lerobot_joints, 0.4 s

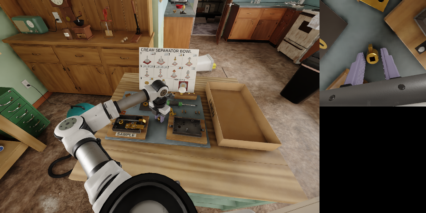R joints -43 82 91 113 98 93 -19, 684 -108 33, 1 0 -100, -78 -63 -1, 30. Torso joints 637. Base. Camera 248 -17 608, 67 -14 -73, -21 -98 0
{"j1.pos": -43.0, "j2.pos": 81.8, "j3.pos": 90.7, "j4.pos": 112.8, "j5.pos": 98.2, "j6.pos": 92.6, "j7.pos": -18.5, "grip.pos": 27, "t1.pos": 636.8, "forward.pos": 0.0, "left.pos": 0.0, "turn_left.pos": 0.0}

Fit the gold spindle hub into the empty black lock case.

{"j1.pos": -43.1, "j2.pos": 81.2, "j3.pos": 91.9, "j4.pos": 112.6, "j5.pos": 99.2, "j6.pos": 91.7, "j7.pos": -18.4, "grip.pos": 27, "t1.pos": 636.8, "forward.pos": -0.2, "left.pos": 0.1, "turn_left.pos": 0.0}
